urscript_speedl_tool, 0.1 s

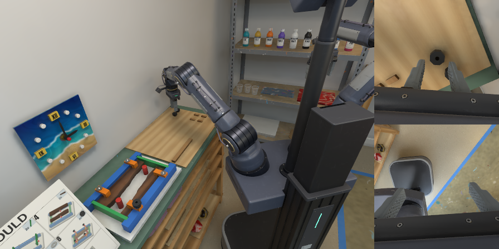R 629 456 1049, 0 100 0, 98 0 20, 110. L -129 664 1176, 0 100 0, -44 0 90, 40. Base. Camera 1591, -4 56 83, 100 7 0

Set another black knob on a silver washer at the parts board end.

speedl(in_tool([0.000, 0.000, 0.000, 0.00, 0.00, 0.00]), a=5) # right
rq_move(0) # right
speedl(in_tool([0.002, 0.004, 0.069, 0.00, 0.00, -0.04]), a=5) # left
rq_move(163) # left
set_base([0.000, 0.000, 0.00])
